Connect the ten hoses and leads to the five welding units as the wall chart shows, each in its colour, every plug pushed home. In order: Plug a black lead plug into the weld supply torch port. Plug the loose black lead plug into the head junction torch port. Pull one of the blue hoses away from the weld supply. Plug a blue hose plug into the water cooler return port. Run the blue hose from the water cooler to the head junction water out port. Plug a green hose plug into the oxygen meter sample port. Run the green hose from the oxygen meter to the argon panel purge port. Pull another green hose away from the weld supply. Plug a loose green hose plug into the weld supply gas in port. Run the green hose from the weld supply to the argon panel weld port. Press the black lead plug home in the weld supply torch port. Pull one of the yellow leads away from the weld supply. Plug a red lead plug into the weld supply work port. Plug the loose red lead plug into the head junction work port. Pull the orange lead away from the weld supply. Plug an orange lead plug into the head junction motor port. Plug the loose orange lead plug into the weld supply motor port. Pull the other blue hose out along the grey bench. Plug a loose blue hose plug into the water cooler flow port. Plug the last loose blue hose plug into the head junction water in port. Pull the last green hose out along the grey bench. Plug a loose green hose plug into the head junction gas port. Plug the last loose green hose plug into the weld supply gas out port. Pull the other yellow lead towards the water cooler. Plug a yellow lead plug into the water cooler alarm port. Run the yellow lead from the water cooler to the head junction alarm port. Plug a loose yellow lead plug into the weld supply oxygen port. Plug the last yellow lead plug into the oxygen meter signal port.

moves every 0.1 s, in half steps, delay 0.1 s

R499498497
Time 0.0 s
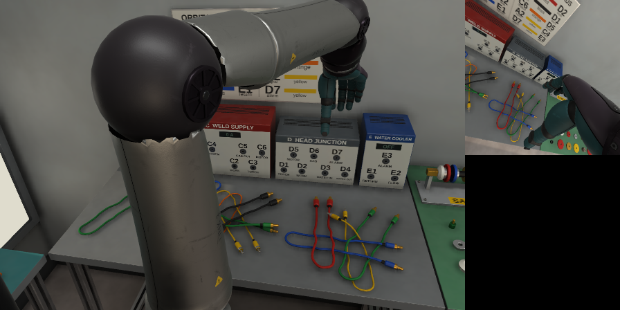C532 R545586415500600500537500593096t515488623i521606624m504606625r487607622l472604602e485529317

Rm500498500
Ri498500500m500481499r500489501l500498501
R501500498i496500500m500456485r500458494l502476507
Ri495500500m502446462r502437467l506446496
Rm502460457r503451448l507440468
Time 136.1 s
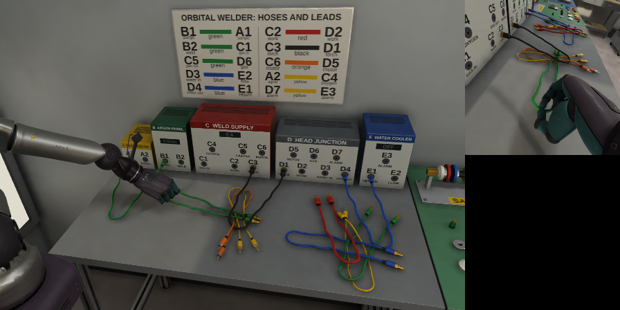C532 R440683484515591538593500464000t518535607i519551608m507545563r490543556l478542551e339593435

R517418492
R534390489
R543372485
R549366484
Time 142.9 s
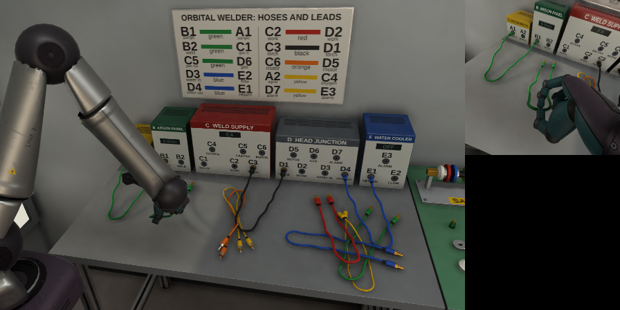C532 R443672440460591509521500598000t519535607i524550608m507545562r490543556l478542551e422548405

R491596441
R494584458
R496568473
R497544486
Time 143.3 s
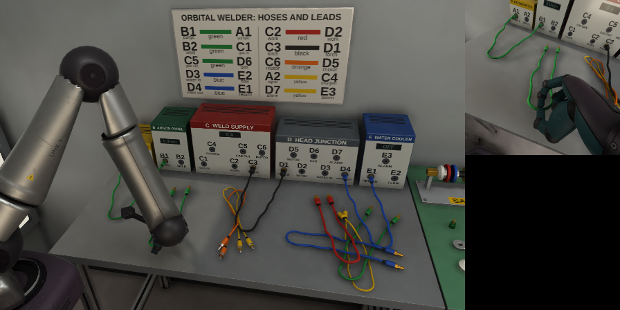C532 R442688430460591509521500598000t519535607i524549608m507545562r490543556l478542551e435559409

hold
R498508496
hold
hold
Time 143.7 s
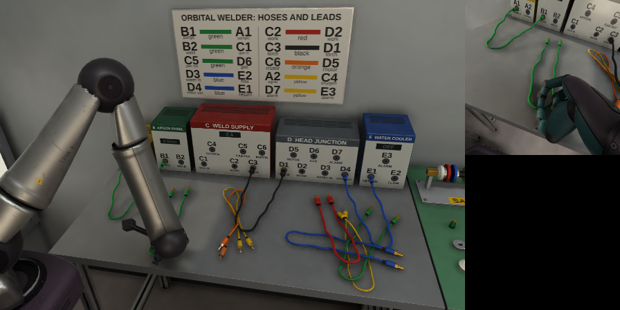C532 R441693429460591509521500598000t519535607i524549608m507545562r490543556l478542551e440564410

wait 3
R496500499
hold
hold
R498498499
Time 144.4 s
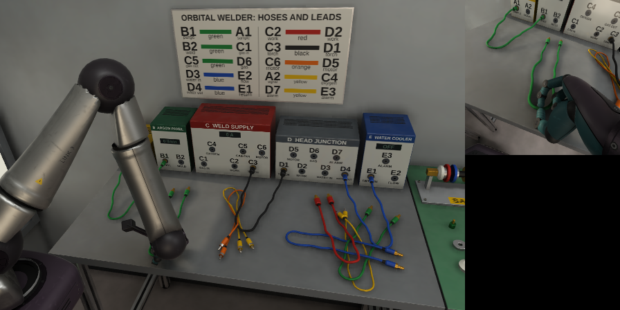C532 R441694429460591509521500598000t519535607i524549608m507545562r490543556l478542551e440564410

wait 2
Rt499506497i497495496m500500501r500500501
Rt499501498i496502498m500499505r500498503l500500502
Rt499496500i495512500m500497508r500499505l501499504
Rt499493501i496515500m500499507r500499505l501498505
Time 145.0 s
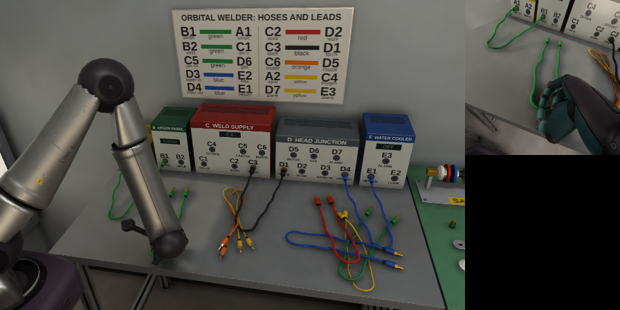C532 R441694429460591509521500598000t518535606i521552607m507544566r490542558l478542552e440564410

Rt499493502i497513500m499500506
Rt500496500i499506500m499501505r500500502
Rt500499499i500501500m500500503r500500502l500500502
Rr500500502
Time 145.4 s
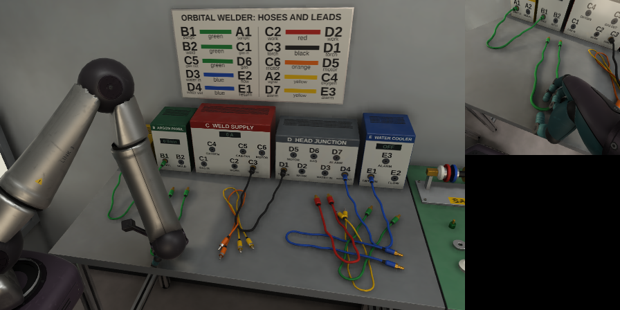C532 R441694429460591509521500598012t517528607i517566608m506543574r490541563l479540557e440564410

R499490497r500500502l500500502
R499470497
R499446497r500499501
R498424499r500499501l500499501
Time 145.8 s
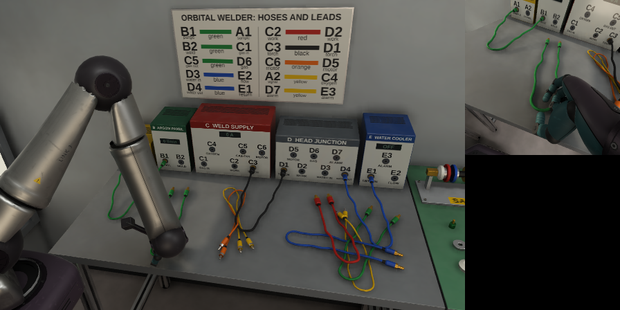C532 R441691429460591509521500598011t517528606i518566608m506543574r490541565l478540559e439562410

R498418499
R498424499
R499444497l501500500
R499466497
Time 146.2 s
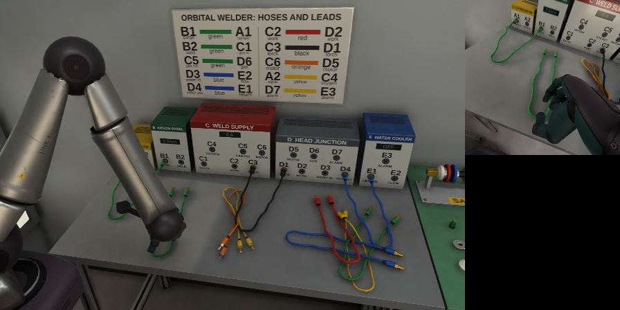C532 R441679429460591509521500598011t517528606i518566608m506543574r490540566l478539560e430552405

hold
hold
R498498499
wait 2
R500518514t500502500i500498500
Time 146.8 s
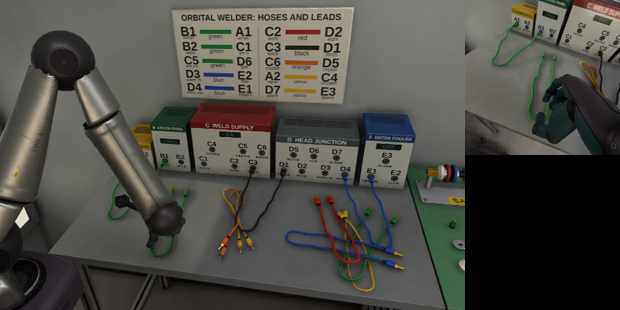C532 R441676429460591509521500598011t517528606i518566608m506543574r490540566l479539560e427549403

R505532537t501506498i501495498m500500498r500500499l500500498e515530536
R513536578t500502499i500498499m499500500r500500501l500499500
R519526613498504499500t501506498i501495498m500500498r500500498l500500499
R520514623487522494500t500499500i500499500m500500501r500500501l500500501
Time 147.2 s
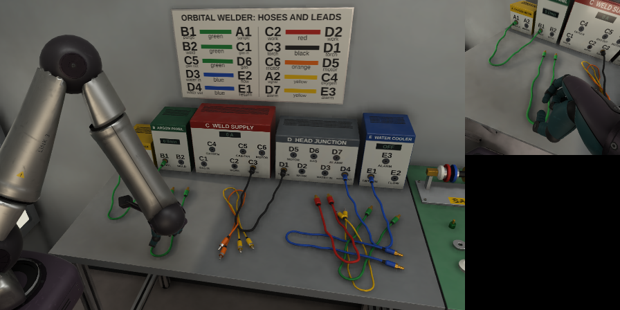C532 R442680434460591509521500598006t518532605i518562606m506543573r490540565l479539559e429553407

R519504613474546488500t501504499i501495499m500500499r500500498l500501499
R514498595465564484500t500498501i500500501m500500501r500500501l500500501
R511496581461574486500t499498502i499502502m500500501
R510496569468576491500
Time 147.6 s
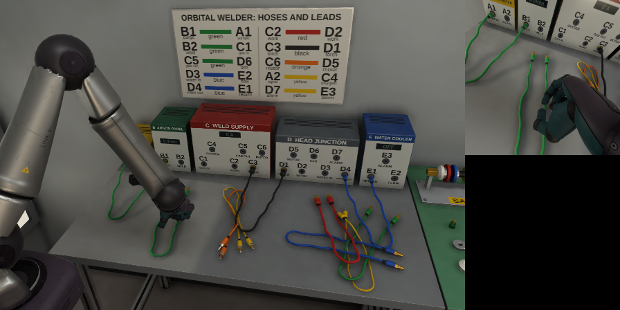C532 R445682452465594505539510592002t518534605i519559606m506543573r490540565l478539559e420552414

R511496560476574494500
R510496554486574496500
R512494558495578497500
R510496554502578497500e492504509
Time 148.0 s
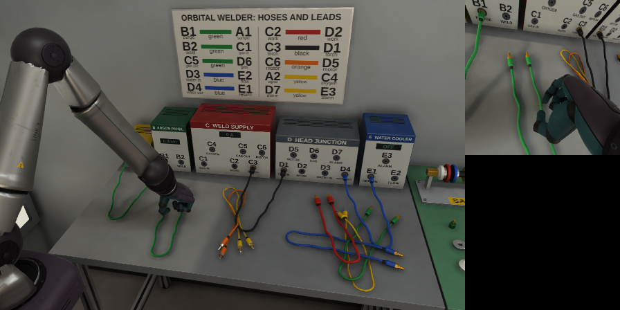C532 R447682463470595503572521566006t517532607i518562608m506543574r490540566l478539560e411550417

R508496546509566494500e516504498
R507498536512550493500e529504493
R508496532514540493500e529506493
R508494532515536491500e522508500
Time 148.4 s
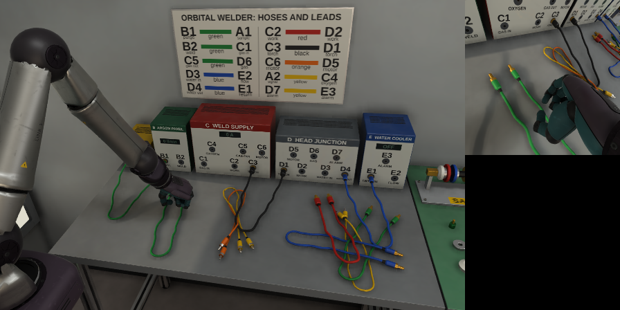C532 R448682471475596515592519536006t517532607i518562608m506543574r490540566l478539560e411551417

R505496532515538491500e510512511
R506500542522550485500e497522529
R505502554525558480500e486534546
R507508559523552479500
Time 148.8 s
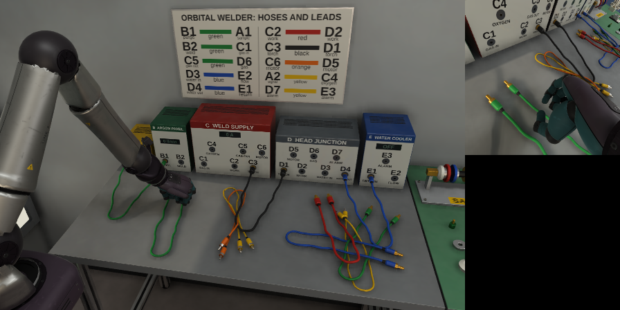C532 R450682477485595528598511516006t517532607i518562608m506543574r490540566l478539560e413553418

R506508552518540483500
R504508534
R502504516506512494500
hold
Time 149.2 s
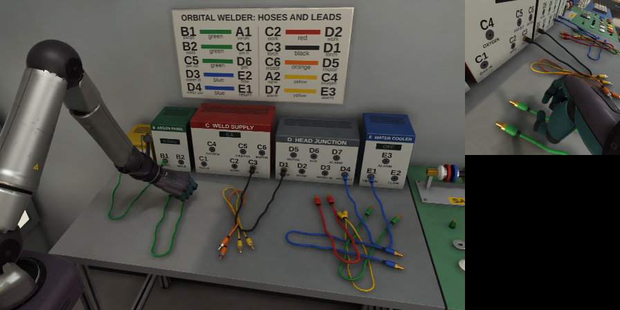C532 R452683486502592540600501492006t517532607i518562608m506543574r490540566l478539560e411558426

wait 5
R501498498
hold
R503498499
hold
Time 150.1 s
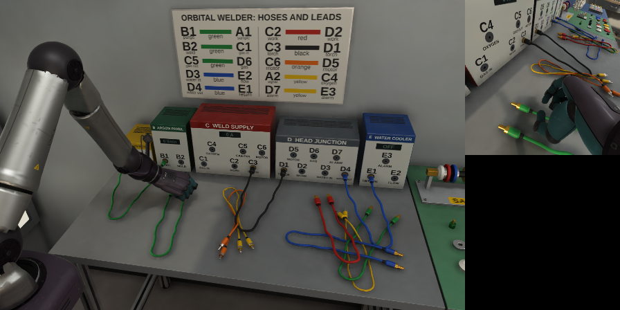C532 R452683487504591541600500490006t517532607i518562608m506543574r490540566l478539560e411559427

hold
hold
R500512507
R501526517500502500500
R502542525
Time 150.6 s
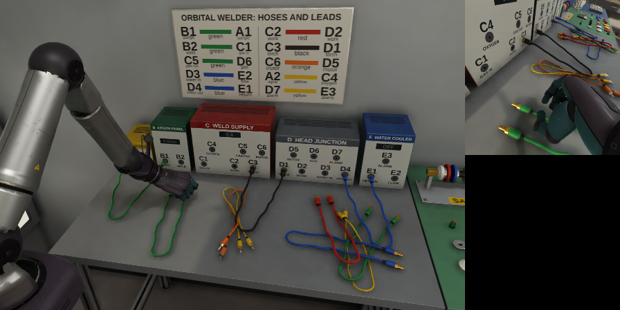C532 R452684488504591540599500490006t517532607i518562608m506543574r490540566l478539560e411560427

R502548525
R502548518
R502542508
R501528503
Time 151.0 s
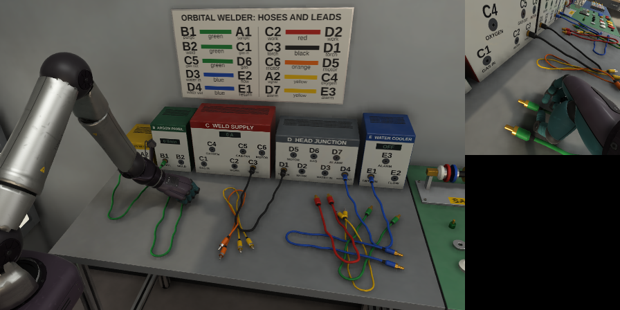C532 R453692492504591540599500489006t517532607i518562608m506543574r490540566l478539560e412566432

hold
hold
Rt500505500i500495500
Ri501495500
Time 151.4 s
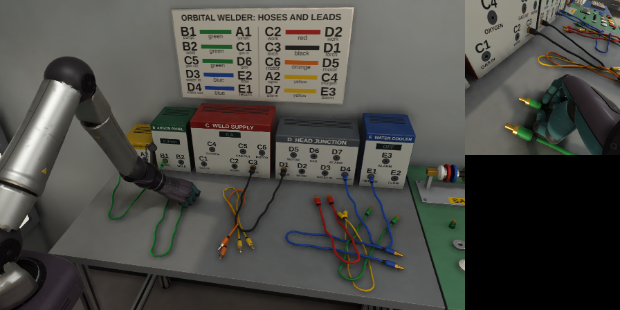C532 R453694492504591541599500489005t517532606i518562608m506543574r490540566l478539560e413569434

Ri501495500
Ri501495500
Rt500497500i500499500
Rt500500498i500498498m500500499r500500499l501500499
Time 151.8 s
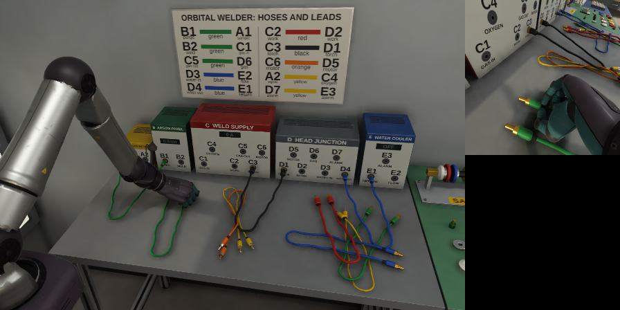C532 R453694492504591541599500489000t518536606i519556608m506543574r490540566l478539560e413569434

Rt500503498i500495497m500500497r500500497l501500497
R498496499
R499488497i501496499m500500497r500500497l501500497
R499472497m500500497r500500497l501501497
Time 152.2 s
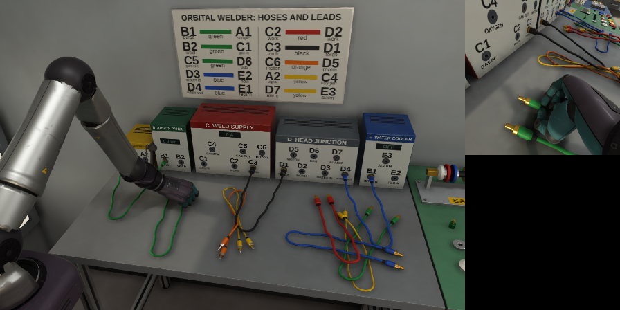C532 R453694492504591540599500489000t518535606i519555607m506543571r490540563l479539557e413569434

R501458498t500502499i500498499m500500497
R501462498m500500497r500501498l500501498
Rm500501498
Rm500501500
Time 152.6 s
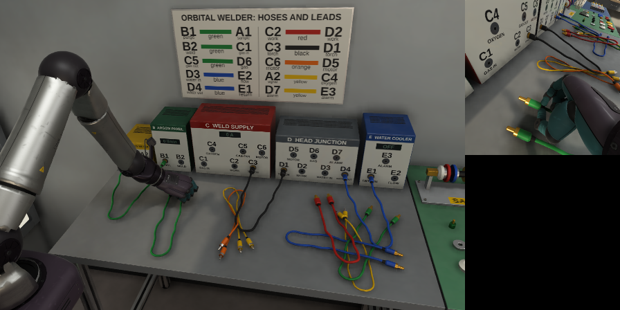C532 R453689492504591540599500489000t518535606i519555607m506543567r490541560l479540554e412565432

hold
hold
R517488518500502500500t500503499i500497499l500500501
R535482542501504498500
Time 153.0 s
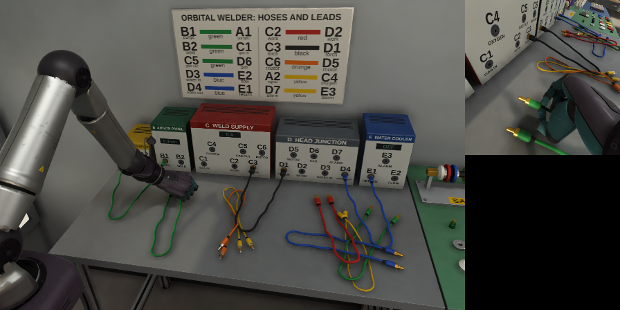C532 R453688492504591540599500489000t518535606i519555608m506544567r490541560l479540554e412565431

R553486573503512499500m500500499
R559498592506520499500r500501499l500500499
R551506593506518499500
R535508578t500504498
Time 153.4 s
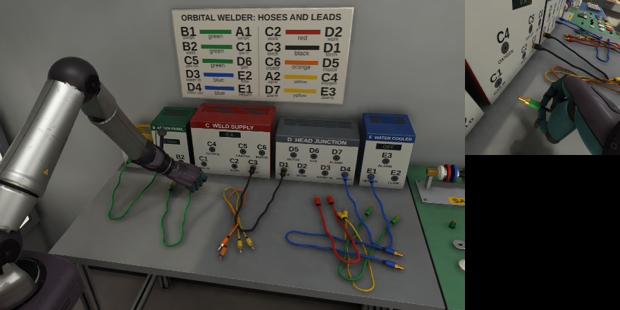C532 R461687504508591541598500482000t518535606i519555608m506544567r490541559l478540554e415569433

R520506549i501496498m500500499r500501499
Rt500503499
hold
R501498503i500497499
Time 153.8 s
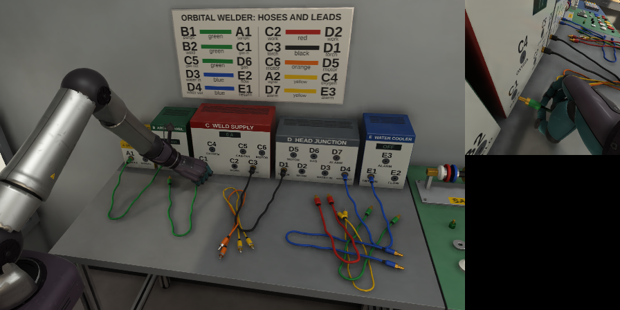C532 R464688512509590542598500479000t518535606i519554608m507544566r490542558l478540553e418576437

hold
hold
hold
R502494501
R502490504
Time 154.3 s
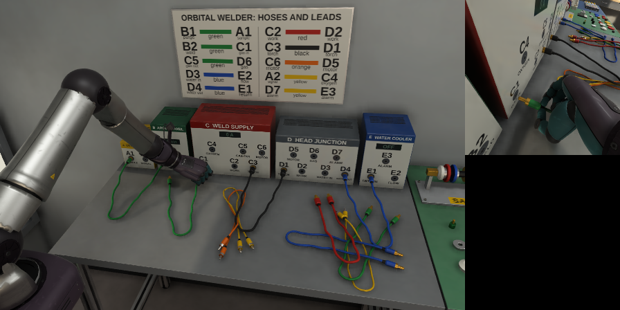C532 R464688512509590542598500479000t517535606i519554608m507544566r490543558l478540553e418577437

hold
R502492501
hold
hold
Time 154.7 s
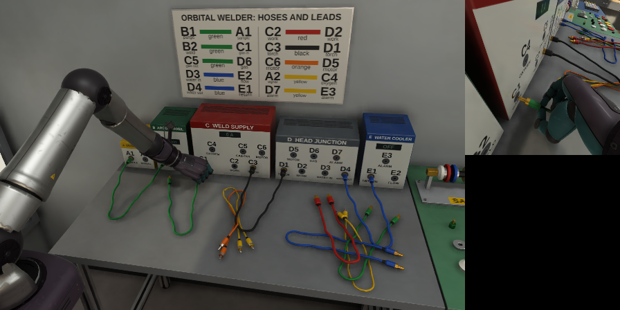C532 R464687513509590542598500479000t517535606i519554608m507544566r490543558l478540553e418576437

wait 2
R498496499
R501496503
R500496507
R501494510
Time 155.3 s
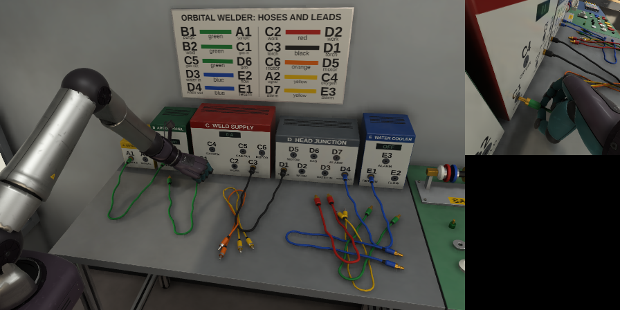C532 R464686513509590542598500479000t517535606i519554608m507544566r490543558l478540553e418576437

R501490510
R501488513
R502488516
Rt501505498i501495497
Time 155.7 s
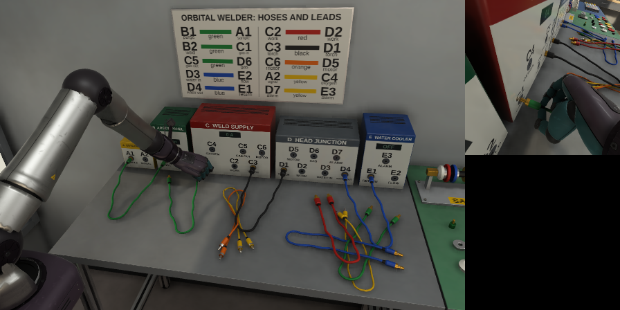C532 R465685515509590542598500479000t517535606i519555609m507544566r490543558l478540553e418577437

Rm500500499l500501499
R500496507t502506497i501494496m500501498r499500498
Rt502507497i501493496l500501498
Rt502508497m500501498
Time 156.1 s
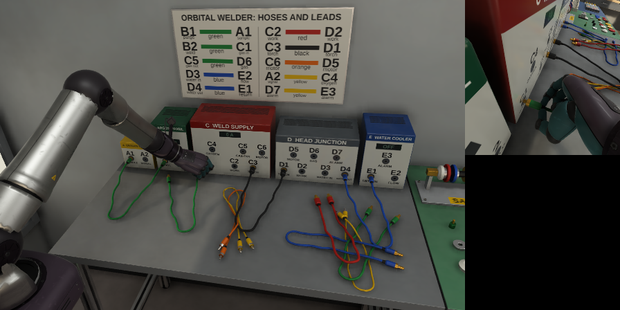C532 R465685516509590542598500479000t516535606i519555609m507545564r490543557l478541552e419577437

Ri502492495r500501499
Rt502510495i502490494
R500496507t503515492i503485490m500499501l501500501
R500494512t504519489i504482487l501500500
R499492516
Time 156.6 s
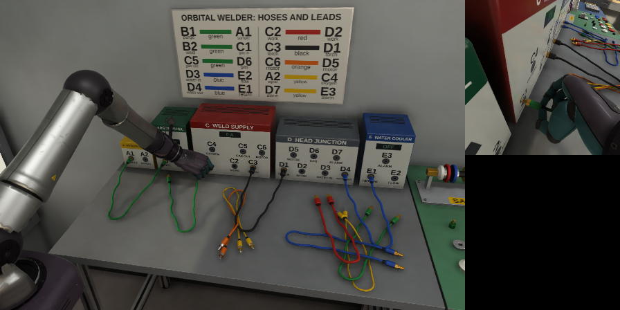C532 R465685516509590542598500479000t516536606i518555609m507545563r490543556l478542551e419577437

R497490522m500501499
R497490527t505518489i504481486
R496490528
R496490531
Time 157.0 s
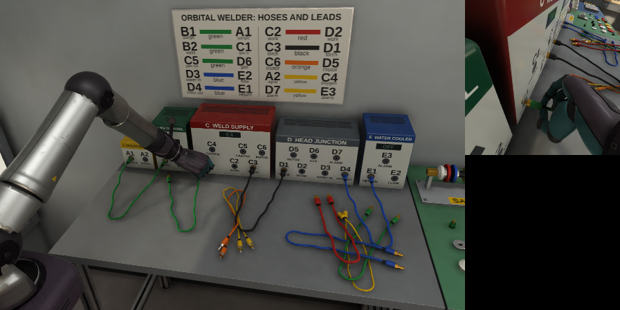C532 R465685517510591541598499478000t514537606i518556609m507545563r490543556l478542551e419578437

R498490532
R496490531
R496492528
R498496511
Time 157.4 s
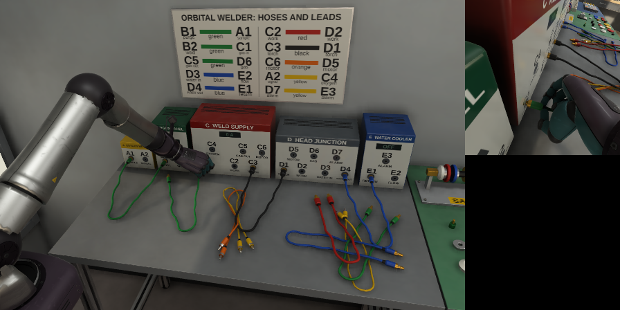C532 R465684518510590542598500478000t513537606i518556609m507545563r490543556l478542551e419579438

R499498497
R500498493
R498498492
hold
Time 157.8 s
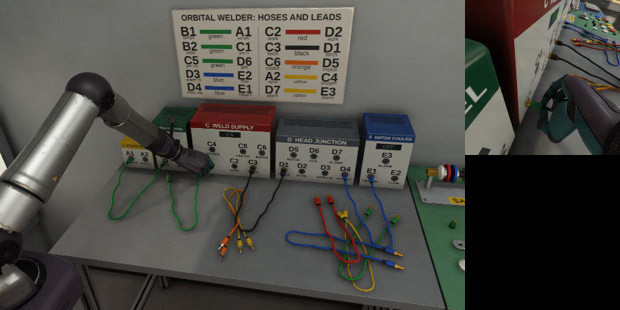C532 R465685518510590542598500479000t514537606i519556609m507545563r490543556l478542551e419579438

hold
hold
hold
hold
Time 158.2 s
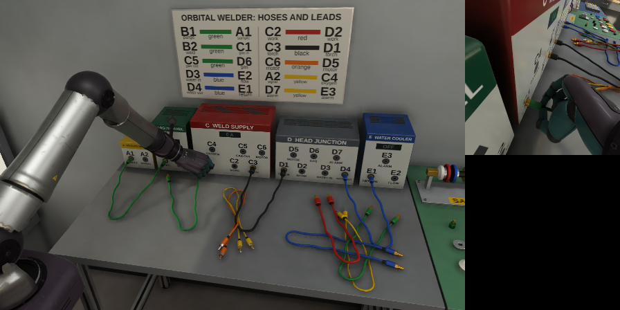C532 R465685518509590542598500479000t515537606i519555609m507545563r490543556l478542551e419578437

R500496500t504513492i503487490m500499503r500499501l500500501
Rt503503498i501498496m500498507r500499503l501497503
R502496501t502495502i499506499m500500507r500498508l501498507
Rt502494500i499508499m500500505r500498507
Rt502494500i499507500l500500504
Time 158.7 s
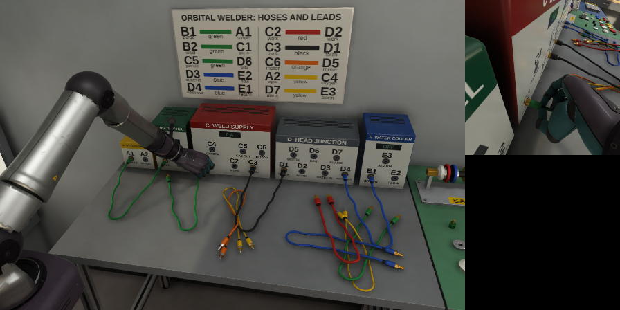C532 R465685518509590542598500479000t516536606i519557608m507544569r490542560l479539555e419578437

Rt501497499i500503500m500500502r500500502
Rt500499500m500500502r500500502l500500501
R498494496m500499503
R494474487502498501500t500503499i500497499m500499501r500499500
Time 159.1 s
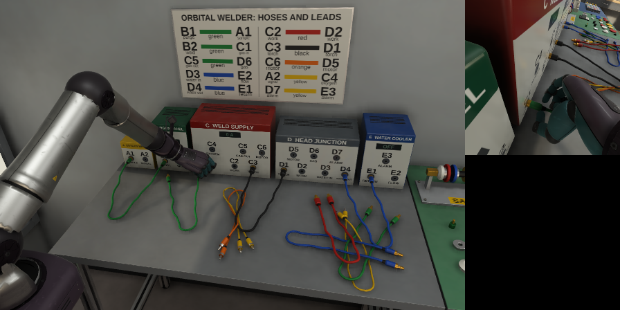C532 R465685518509590542598500479008t518530606i518563608m507544572r490540566l479539559e419578437

R483452472502492501500t500501500i499500500m500500501r500500501
R452442445500474500500t500502499i500498499r500500499
R416450424497456501500t500500501i500500501r500500501
R379476440496444499500
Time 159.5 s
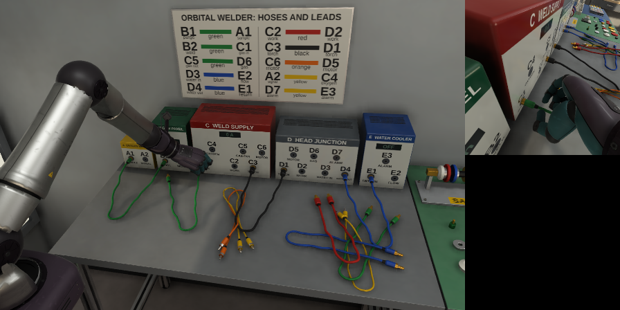C532 R461678513506590543599500487005t518532606i518562607m507544574r490540566l479539559e418571433

R361506468494440501500
R380534493494452501500
R417548503497466501500r500500499
R456540502
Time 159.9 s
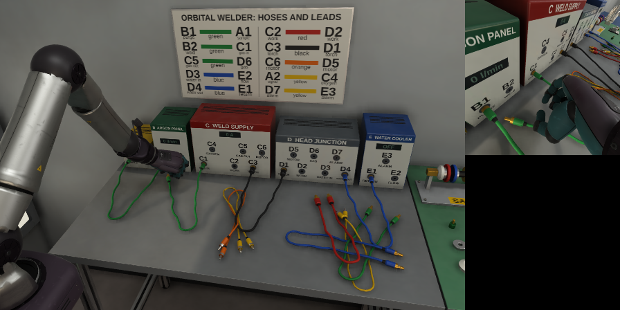C532 R441679508494591541599500516006t518532607i518562608m507544574r490540567l479539559e411561429

hold
hold
hold
hold
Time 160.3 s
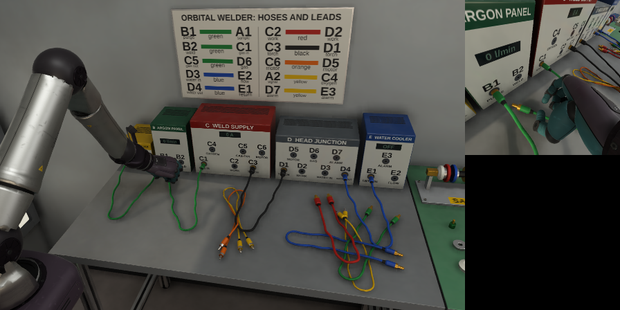C532 R437683508491591540598500522006t518532607i518562608m507544574r490540566l479539559e410563431

hold
R499512509500498500500
R496526517
R495542523499498502500
R495550523499498502500
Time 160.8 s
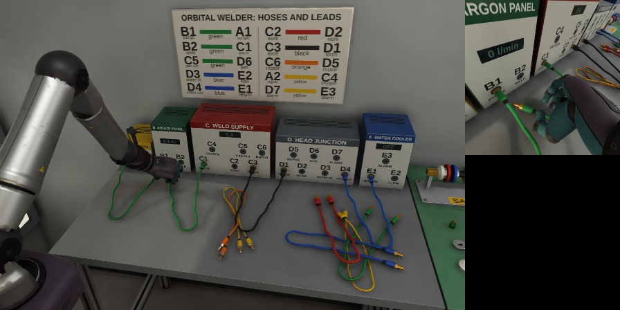C532 R437686510491591540597500522006t518532607i518562608m507544574r490540566l479539559e410565432

R496548517
R497542508500498500500
R500528500
R501514498
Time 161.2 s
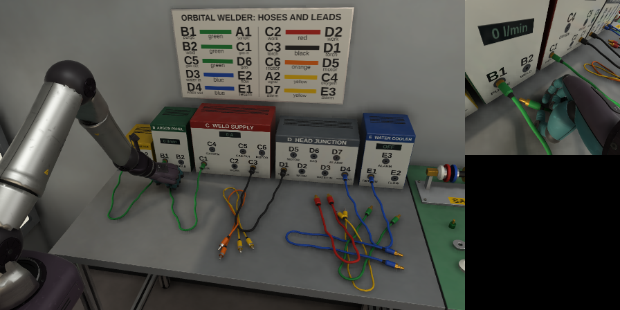C532 R436693513490591539597501523006t518532607i518562608m507544574r490540566l479539559e411572437

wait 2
Rt499500500
hold
Rt499505500i500495500
hold
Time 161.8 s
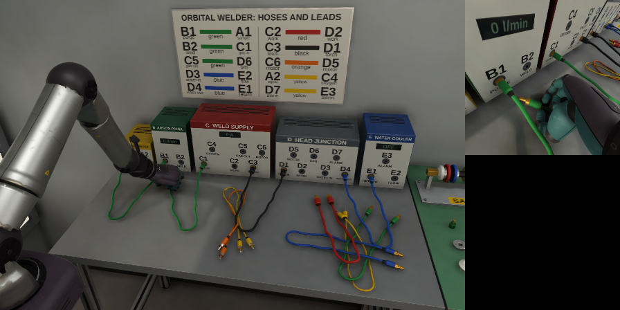C532 R436694513490591539597500524005t518532606i518562608m507544574r490540566l479539559e411573437

Rt500504500i501495500
Ri501495500
Rt500497500i500499500
Rt500500498i500497498m500500499r500500499l500500499
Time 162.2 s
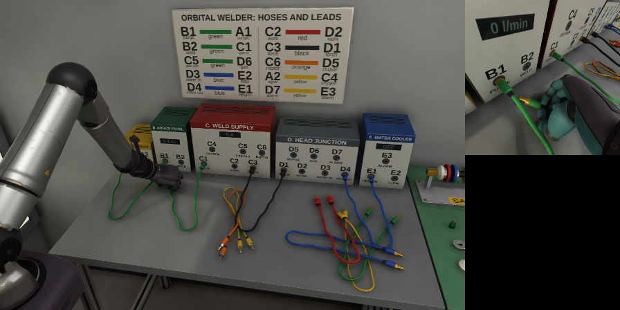C532 R436694513490591539597500523000t518536607i519556608m507544574r490540566l479539559e411573437

Rt500504498i501495498m500500497r500500497l500500497
R499496497l501500497
R499486497m500500497r500500497
R498472499m500500497r500500497l501501498
